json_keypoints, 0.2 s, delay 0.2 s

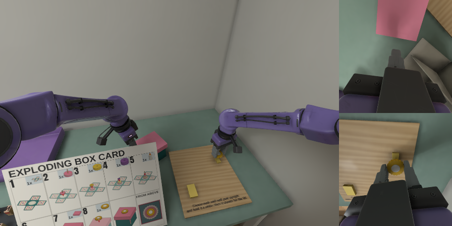R 560 -308 58, 4 2 -100, 27 -96 0, 39. L 591 75 137, 9 -16 -98, -86 -51 1, 0. Base. Camera 137 -13 640, 79 -12 -61, -15 -99 0
{"right": {"points": [555.1, -309.4, 177.4, 551.6, -279.2, 57.7, 567.7, -335.8, 57.4]}, "left": {"points": [579.7, 94.6, 255.3, 582.1, 69.7, 137.6, 599.3, 79.9, 137.4]}, "base": [0.0, 0.0, 0.000]}

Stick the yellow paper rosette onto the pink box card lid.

{"right": {"points": [567.8, -261.0, 251.0, 557.9, -236.9, 131.3, 586.2, -277.8, 131.0]}, "left": {"points": [579.3, 94.7, 255.5, 581.7, 69.8, 137.8, 598.9, 80.0, 137.7]}}
